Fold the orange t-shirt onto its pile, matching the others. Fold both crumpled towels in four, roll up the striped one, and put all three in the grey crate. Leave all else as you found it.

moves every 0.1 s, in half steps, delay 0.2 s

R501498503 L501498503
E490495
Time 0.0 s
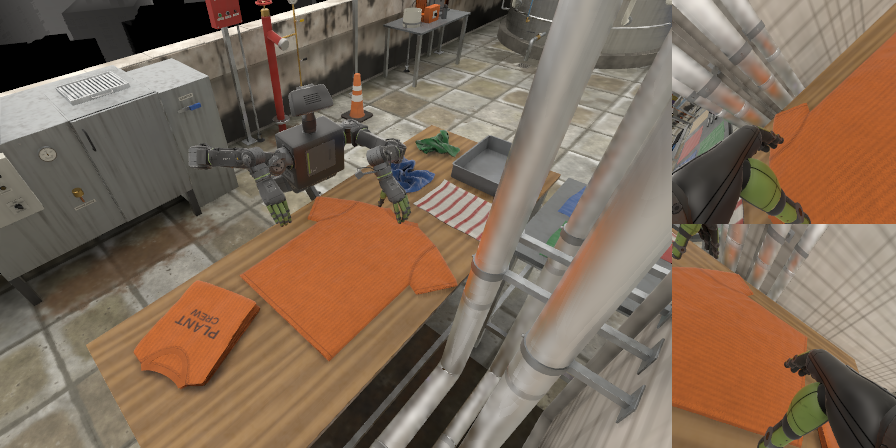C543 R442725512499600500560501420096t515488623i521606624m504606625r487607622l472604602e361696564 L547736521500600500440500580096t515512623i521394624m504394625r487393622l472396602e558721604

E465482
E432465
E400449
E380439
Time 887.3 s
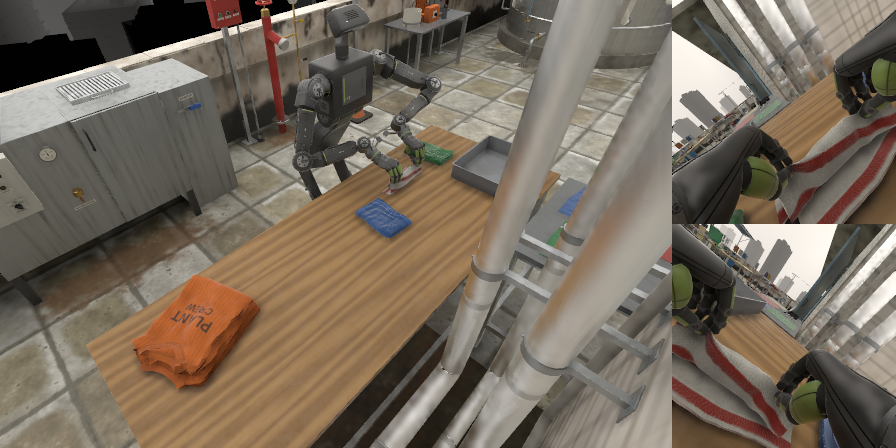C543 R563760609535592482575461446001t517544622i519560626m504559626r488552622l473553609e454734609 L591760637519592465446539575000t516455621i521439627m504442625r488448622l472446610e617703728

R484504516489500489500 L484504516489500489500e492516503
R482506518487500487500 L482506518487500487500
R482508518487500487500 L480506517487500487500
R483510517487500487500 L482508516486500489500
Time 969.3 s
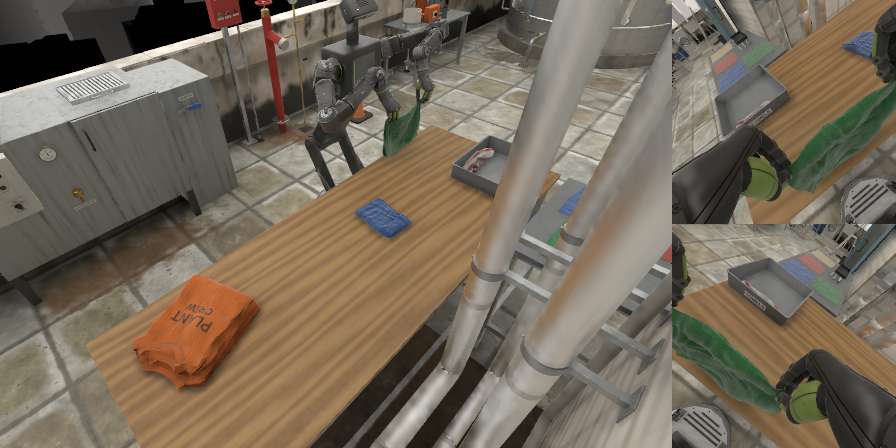C543 R558714669493597523579520442000t517545621i520559626m504557624r488553622l473555609e487693628 L601713711476597507442480579000t515457622i517442626m504445625r487450622l473448610e633653796

hold
hold
hold
hold
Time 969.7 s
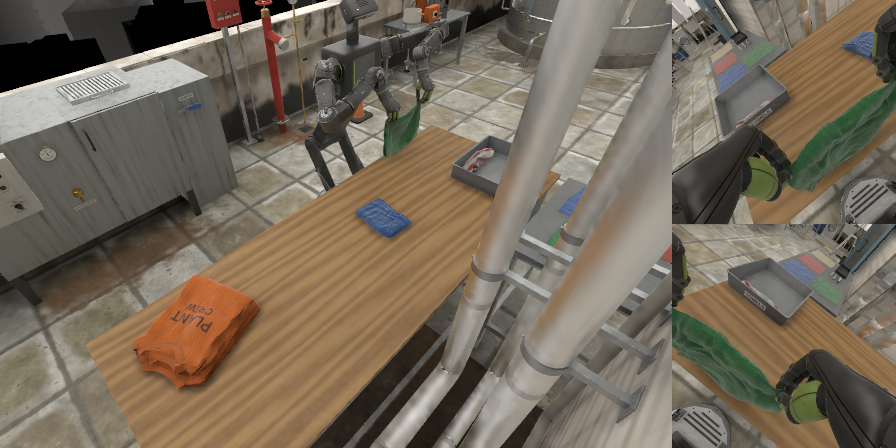C543 R558714669493597523579520442000t517545621i520559626m504557624r488553622l473555609e487693628 L601713711476597507442480579000t515457622i517442626m504445625r487450622l473448610e633653796

hold
hold
hold
hold
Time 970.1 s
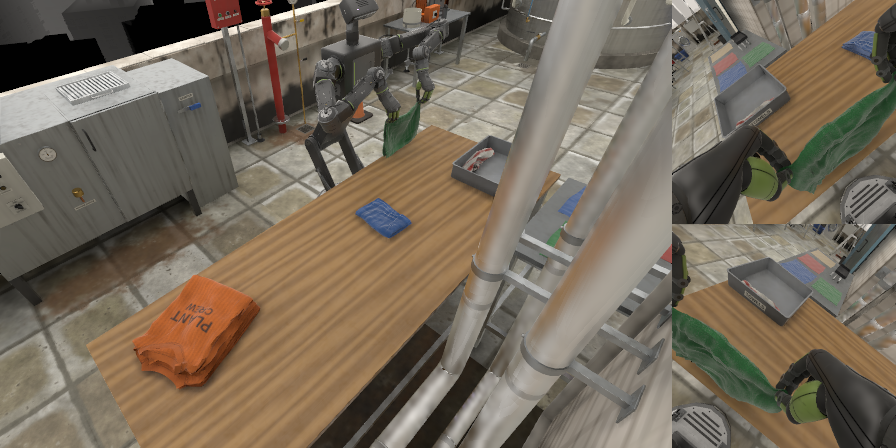C543 R558714669493597523579520442000t517545621i520559626m504557624r488553622l473555609e487693628 L601713711476597507442480579000t515457622i517442626m504445625r487450622l473448610e633653796

hold
hold
hold
hold
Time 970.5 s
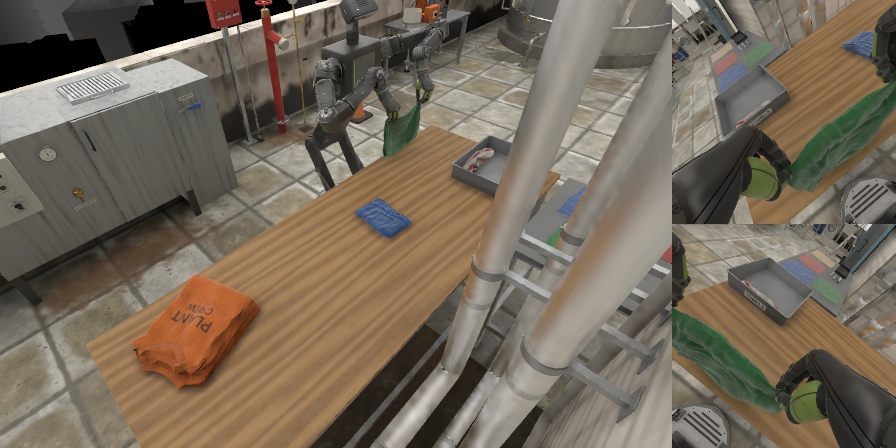C543 R558714669493597523579520442000t517545621i520559626m504557624r488553622l473555609e487693628 L601713711476597507442480579000t515457622i517442626m504445625r487450622l473448610e633653796

hold
hold
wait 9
R499504496 L503504500
R499510490 L508510500
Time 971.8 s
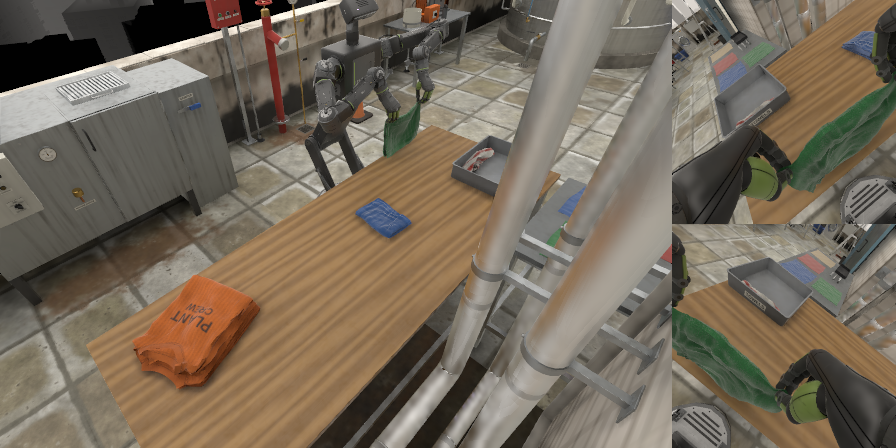C543 R558714669493597523579520442000t517545621i520559626m504557624r488553622l473555609e487693628 L601713711476597507442480579000t515457622i517442626m504445625r487450622l473448610e633653796

R503518486 L513516496
R510522482 L516520490
R513522479 L518522484
R516520479 L518522482
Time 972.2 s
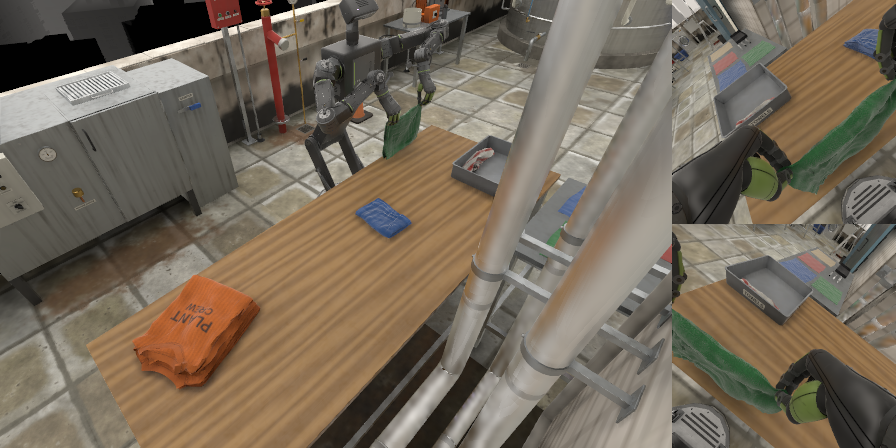C543 R560717666493597523579520442000t517545621i520559626m504557624r488553622l473555609e485695628 L604717710476597507442480579000t515457622i517442626m504445625r487450622l473448610e634656795

R517520480 L518520482
R518520482 L518520482
R518522482 L518520482
R517522480 L518520482
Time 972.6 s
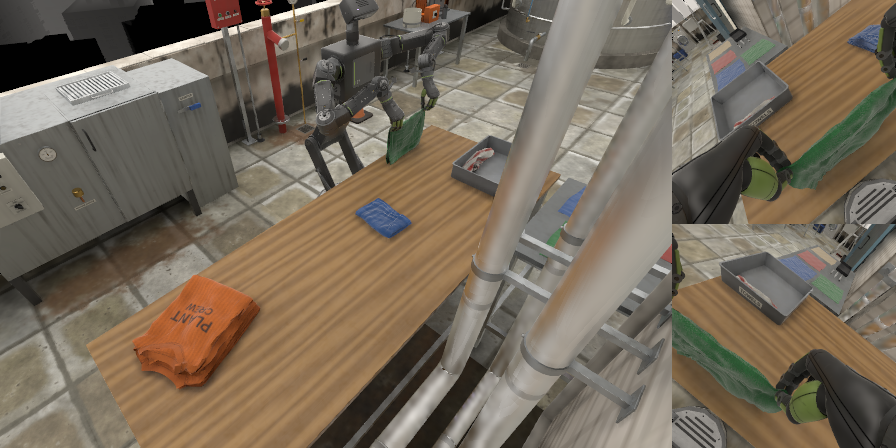C543 R564722661493597524579520442000t517545621i520559626m504557624r488553622l473555609e484697629 L608722706476597507442480579000t515457622i517442626m504445625r487450622l473448610e635658792

R517520480 L517520480
R516520482 L516520482
R517522483500500500500 L517522483500500500500e501504479
R517524483 L517522483
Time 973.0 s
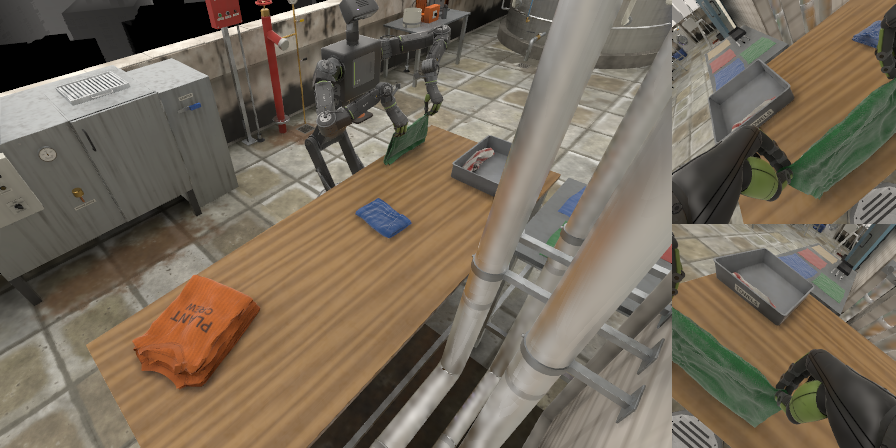C543 R568727657493597524579520442000t517545621i520559626m504557624r488553622l473555609e485698630 L612727702476597507442480579000t515457622i517442626m504445625r487450622l473448610e635660790

R517524483500500500500 L517522483500500500500
R514524483501500501500 L516524484501500501500
R514522483 L516524482
R516522482 L517522483
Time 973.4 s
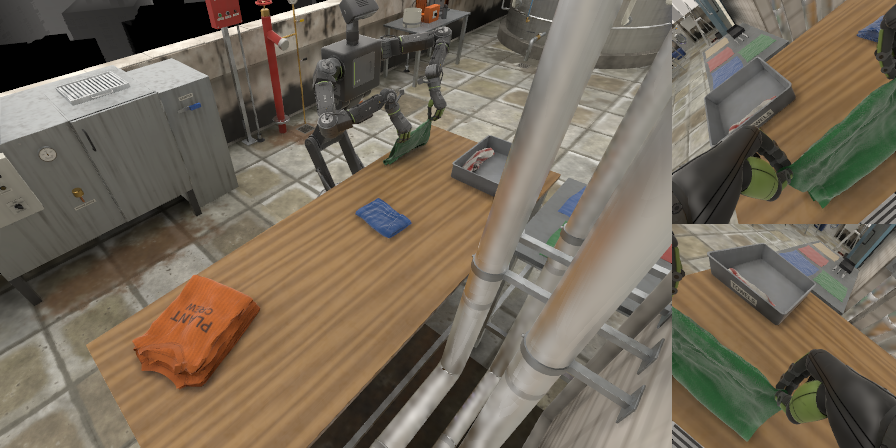C543 R572733653492597524579521442000t517545621i520559626m504557624r488553622l473555609e486701631 L617733698475597508442479579000t515457622i517442626m504445625r487450622l473448610e636662785

R517524483500500500500 L516522484501500501500
R516524484 L516522484
R514524483501500501500 L517524483
R514524483 L516524482500500500500
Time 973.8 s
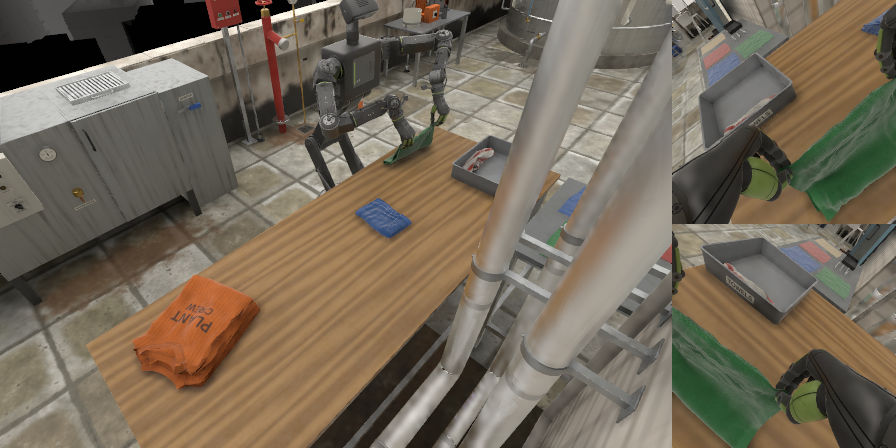C543 R576738649491596525579522443000t517545621i520559626m504557624r488553622l473555609e487702631 L620738694474596509443478579000t515457622i517442626m504445625r487450622l473448610e636664782

R517524483 L516524482501500501500
R517522483500500500500 L516522484
R514522483501500501500 L516522484
R513524484 L516524484501498501500e497506472
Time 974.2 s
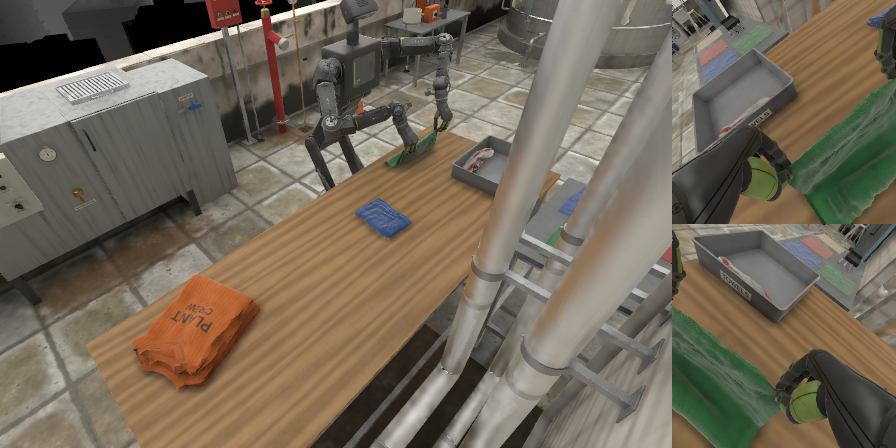C543 R580744645490596526579523443000t517545621i520559626m504557624r488553622l473555609e490704633 L624744690473596509443476579000t515457622i517442626m504445625r487450622l473448610e636667777

R516524484501500501500e516504504 L514524483e497508472
R514524483e518500504 L516522484503500500500
R516522482501502501500 L516522482501500501500
R516526484 L516526484501500501500
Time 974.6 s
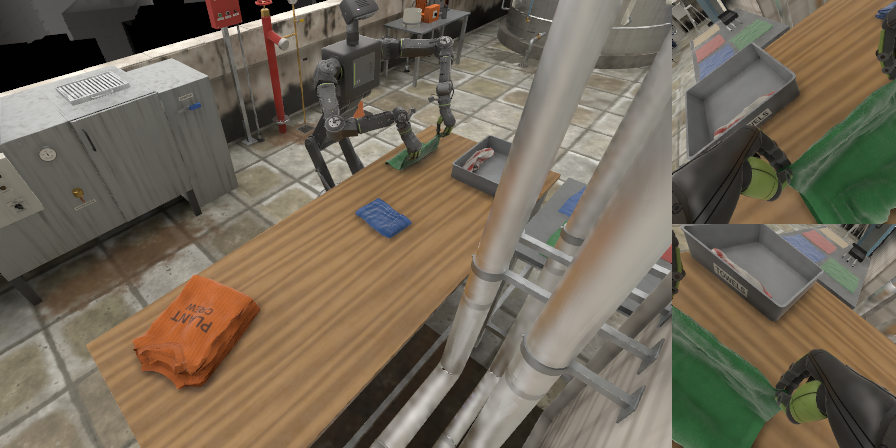C543 R583749641489596527578525443000t517545621i520559626m504557624r488553622l473555609e493706634 L628749686472596510443475578000t515457622i517442626m504445625r487450622l473448610e636669772

R516524484501500501500 L516526484501500501500
R514524486 L516524484501500501500
R513524484501500501500 L514524483501500501500
R514526483501500501500 L516524484501500501500
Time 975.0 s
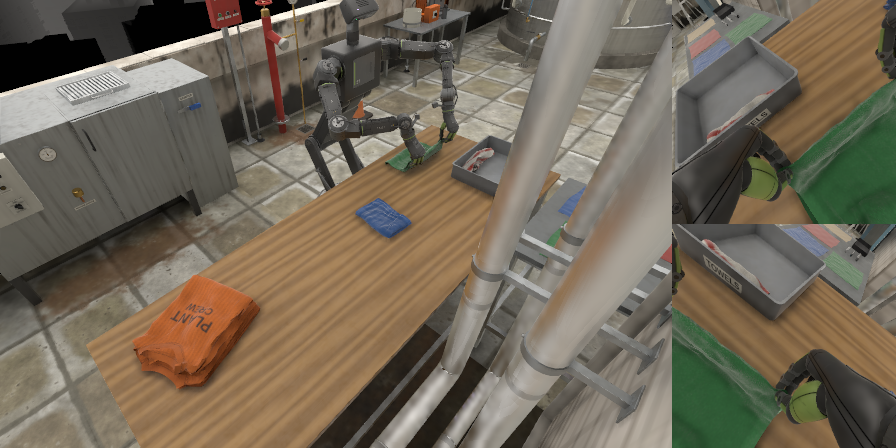C543 R588756637487595529578527443000t517545622i520559626m504557624r488553622l473555609e497707635 L632756682471595512443472578000t515457622i517442626m504445625r487450622l473448610e635674766

R516524484501500501500 L516524484503500503500
R516524484501500501500 L516524484
R514524483501500501500 L513524484501500501500
R514524483501500501500 L516524484
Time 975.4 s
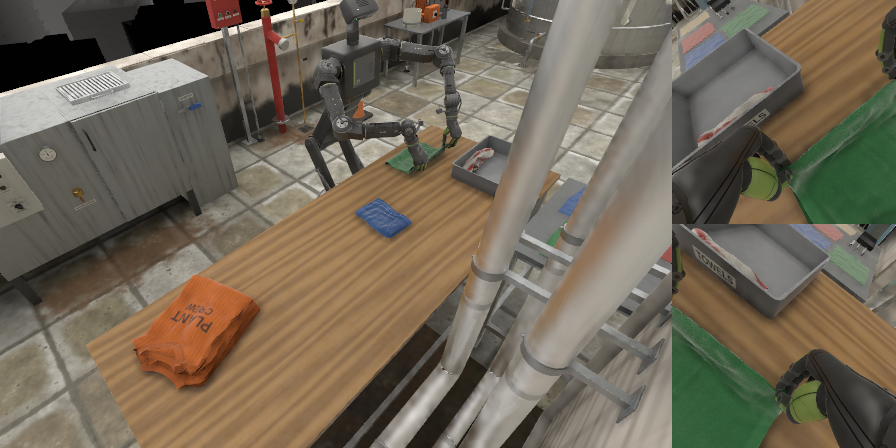C543 R591762633486594530577530444000t517545622i520559626m504557624r488553622l473555609e502708637 L636762678469594514444470577000t515457622i517442626m504445625r487450622l473448610e633679761

R516524484 L516524484501500501500
R514522486501500501500 L514522483
R510518487 L511518489
R507512490 L507512493500500500500
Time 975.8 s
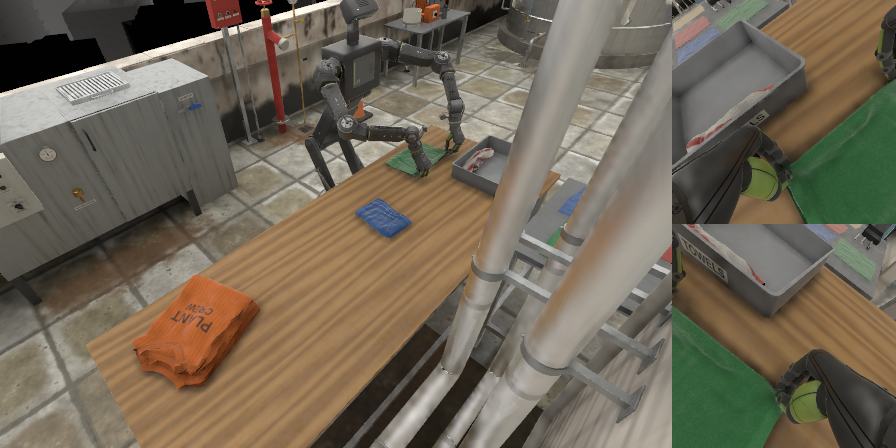C543 R595768630484593532577532445000t517545622i520559626m504557624r488553622l473555609e508709640 L640768675468593515444468577000t515457622i517442626m504445625r487450622l473448610e631684756

R503504497 L503506497
hold
hold
hold
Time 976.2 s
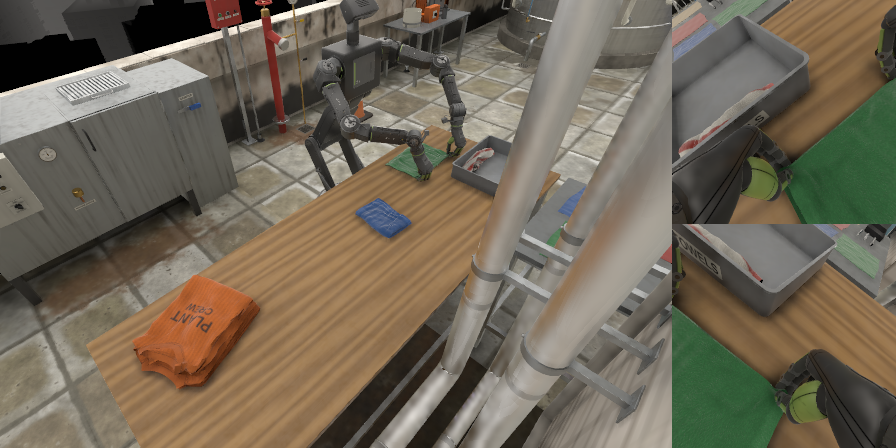C543 R596770629484593532577532445000t517545622i520559626m504557624r488553622l473555609e510709641 L641770673468593515445468577000t515457622i517442626m504445625r487450622l473448610e630686754

hold
hold
L499496501
hold
hold
L499498501
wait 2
Rt502519491i500484494m500494498l500501500 Lt503479490i502518493m501506497r500499500l500499500
R500498500t500506497i501492497m500499499r500504500l500505500 L499498501t502491497i502509497m500501499r500494500l500495500
Rt499491502i501501499m500504501r500507500 Lt500506501i502499499m500495500r500493500l500492500
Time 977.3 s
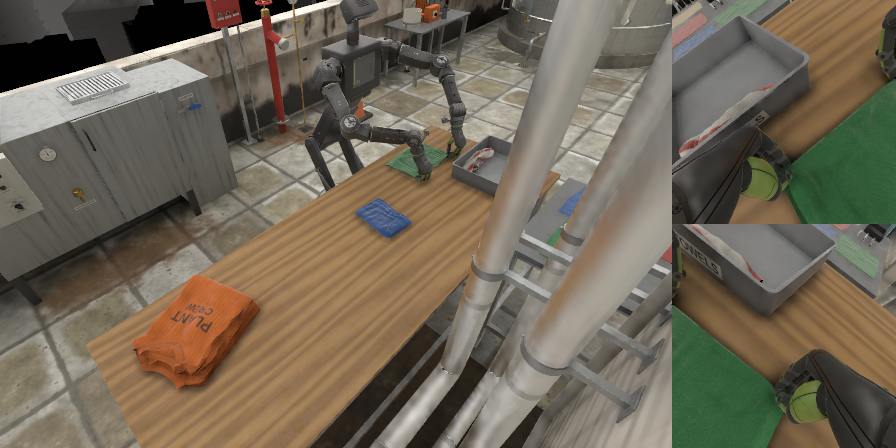C543 R596770629484593532577532445000t517545622i520559626m504557624r488553622l473555609e509709641 L641770673468593515444468577000t515457622i517442626m504445625r487450622l473448610e630686754

Rt498486503i500504500m500506501r500507499l500506500 L499496501t500512502i503495499m500493500r500489500l500492500
Rt498485503m500506501r500507500l500506500 L499496501t499513502m500493500
Rt499492501m500503500l500505500 Ll500494500
Rt500498500i500501500 Lt500502501m500499501
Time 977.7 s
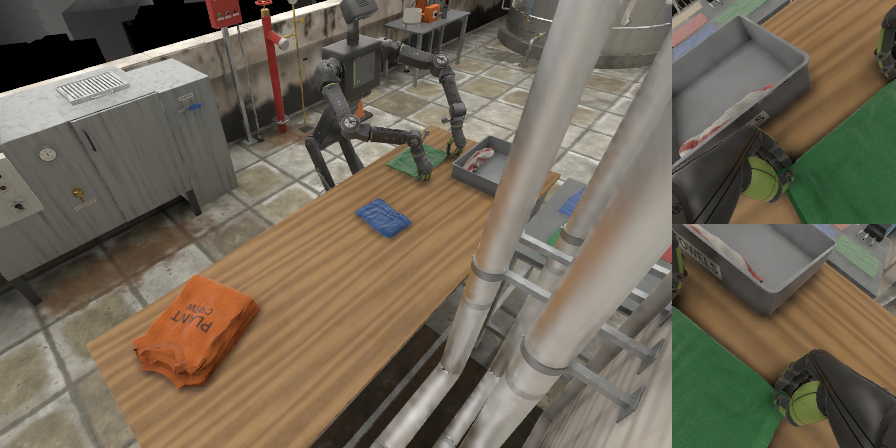C543 R596770628484593532577532445012t516535624i521561625m504562625r488560621l473561609e510709641 L641770673468593515445468577011t515465624i520439625m504439625r487440622l473440610e630686754

hold
R500494497501500501500 L501494499501500501500t500499500m500501500
R506486492504500504500 L509488494504500504500
R507480490500500500500t500499500i500502500m500501500r500502500l500502500 L510482493501498501500t500501500i500498501m500499500r500498500l500498500
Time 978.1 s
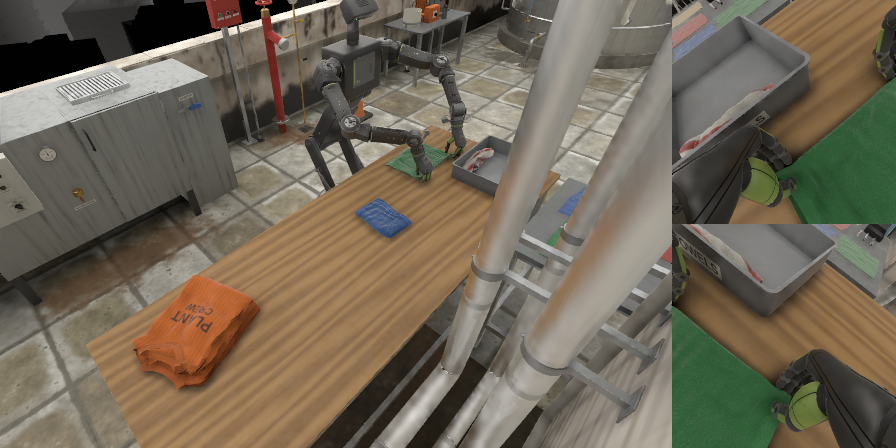C543 R596770628484593532577532445018t515530624i521563626m504563625r488563622l472565610e510709641 L641770673468593515444468577018t515470625i521437625m504437626r487437622l473435610e630686754

R504478496493500493500 L504478496493500493500m500498500e504480504
R499478501487500487500t500497500i500503500m500503500r500503500l500503500 L499476501487500484500t500503500i500498500m500497500r500497500l500497500
R496476504484500484500m500502500 L496474504484500484500
R494476503484500484500t500497500i500502500m500503500r500503500l500503500 L496476504484500484500t500503500i500497500m500497500r500497500l500497500
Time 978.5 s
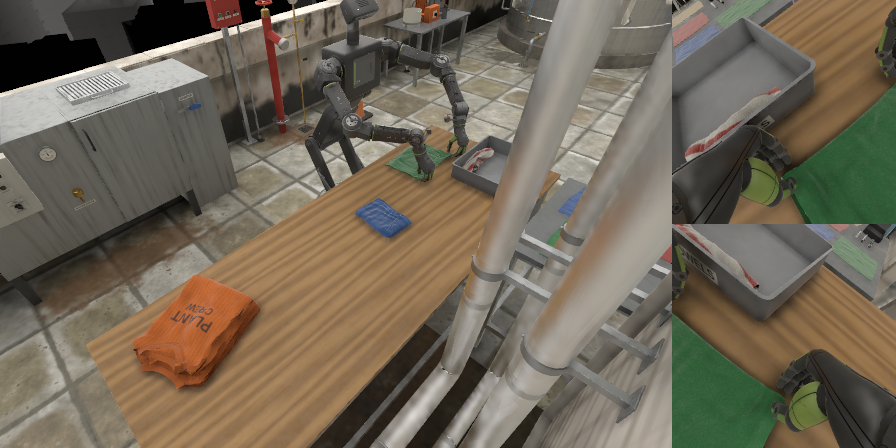C543 R598766626486594530578529444020t515530624i521565625m504564625r488565622l472567610e509708640 L643766672470594513444471577020t515470625i521435626m504436625r487435622l473433610e631682754

R497476503486500486500 L497476503486500486500i500498500m500498500
R497478503489500489500t500498500i500502500m500502500r500502500l500503500 L496476501489500489500t500502500i500497500m500498500r500498500l500498500
R496478504493500493500 L494476503493500493500
R494476506496500496500t500498500i500502500m500502500r500502500l500502500 L493474504496500496500t500503500i500498500m500498500r500498500l500498500
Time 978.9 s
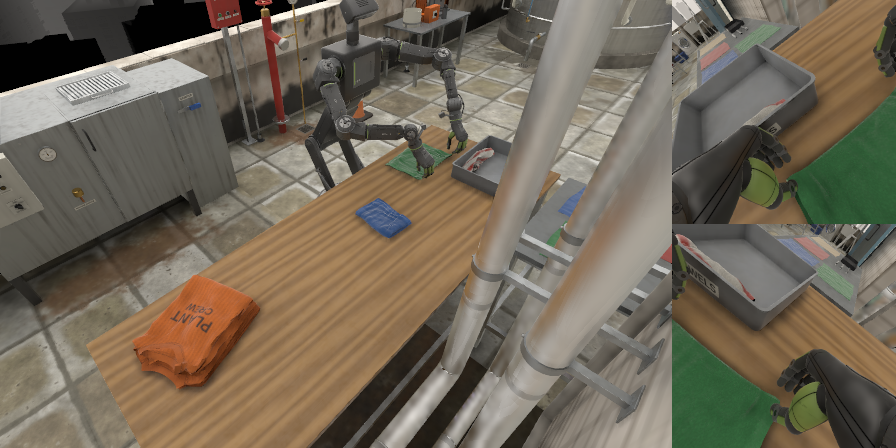C543 R598761626497598519580514441026t515526624i521567625m504567625r488568622l472570610e502709638 L643761672481598503441486580026t515473625i521433625m504433625r487432622l473430610e633678760

R491474508496500496500t500498500e490490490 L490474504496500496500
R490474510496500496500t500497500i500502500m500502500r500502500l500502500 L489474506494500497500t500503500i500498500m500498500r500498500l500497500
R489474511496500496500i500502500m500502500 L487474507496500496500r500498500
R487472513497500497500t500497500i500503500m500502500r500502500l500502500 L486474508496500496500t500502500i500498500m500498500r500498500l500498500
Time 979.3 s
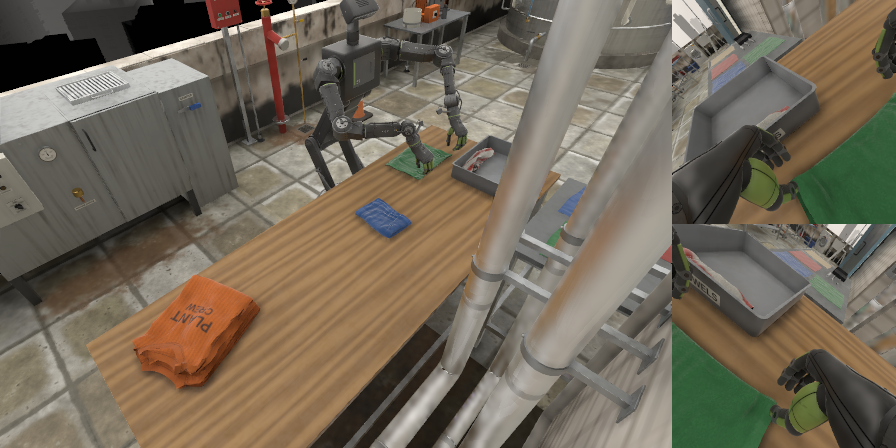C543 R597756627501599515580508441030t515524624i521569626m504569625r488570622l472572610e499707636 L642756672485599499441492580030t515476625i521431625m504430625r487430622l473428610e634675763

R484472516497500497500t500498500i500502500m500502500 L483474508497500497500m500498500r500498500
R487478513497500497500 L486478508497500497500e503484506
Le499488499
L497496503
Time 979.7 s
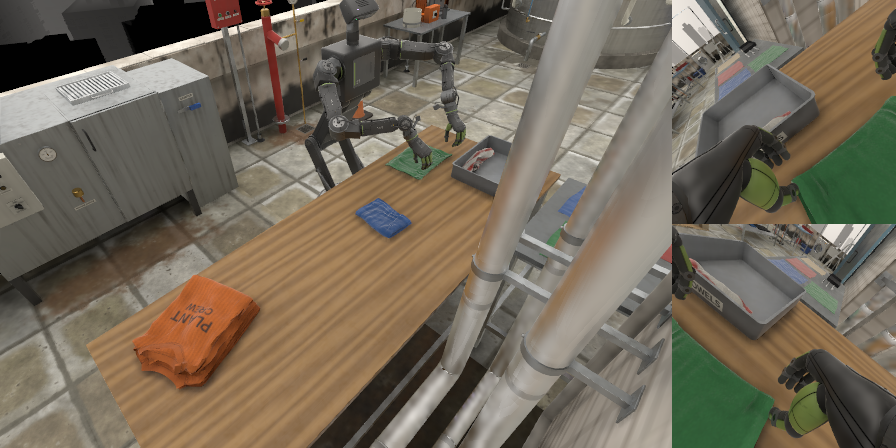C543 R594751630504599512580504441036t515522624i521572626m504572625r488572622l472574610e495707635 L639751673487599496441496580035t514478625i521428625m504428625r487428622l473426610e635672766

hold
hold
hold
R497496503
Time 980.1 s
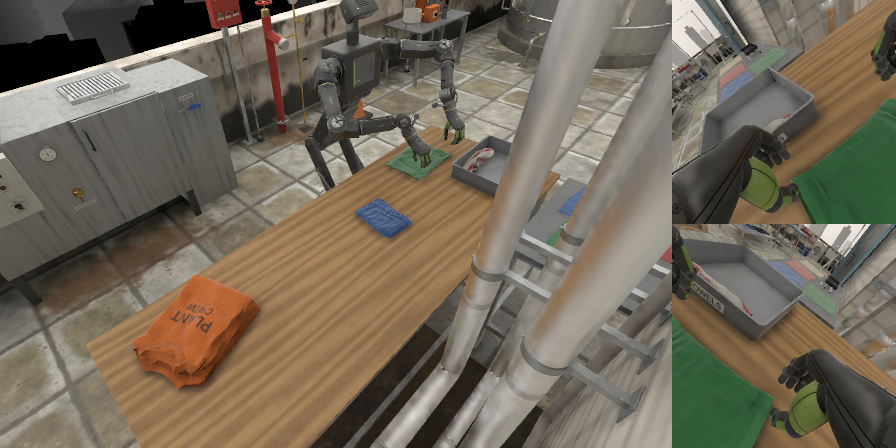C543 R594751630504599512580504441036t515521624i521572626m504572625r488572622l472574610e495706635 L639750674488599496441496580035t514478625i521428625m504428625r487427622l473426610e635672766

R497496503
hold
hold
B501496500
